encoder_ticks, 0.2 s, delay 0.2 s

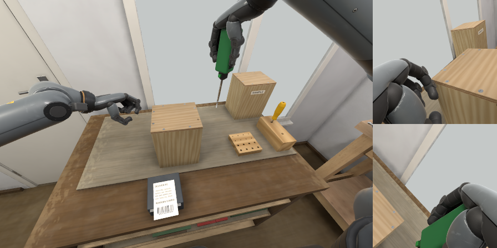R joints 80 77 -34 119 91 -92 45, 521 -165 447, 1 1 -100, 96 29 1, 34, tips 2 20 121, 25 66 124, 6 73 124, -15 77 121. L joints 49 88 -41 127 101 -35 22, 540 125 253, -2 -46 -89, -82 52 -25, 8, tips 17 -30 107, 25 -64 109, 6 -44 75, -13 -40 66. Torso joints 634. Base. Head -8 43. Camera 133 -11 575, 73 -10 -68, -14 -99 0
2959,2923,1664,3397,3085,1000,2565,34,2,20,121,25,66,124,6,73,124,-15,77,121,2600,3047,1580,3495,3197,1646,2297,8,17,-30,107,25,-64,109,6,-44,75,-13,-40,66,634,0,0,2048,1959,2536

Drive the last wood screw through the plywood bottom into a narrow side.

3027,2837,1619,3438,3057,967,2688,19,14,67,103,24,44,115,6,59,120,-14,69,120,2601,3047,1580,3496,3195,1646,2299,8,17,-29,108,26,-64,109,6,-43,74,-13,-40,66,634,0,0,2048,1959,2536
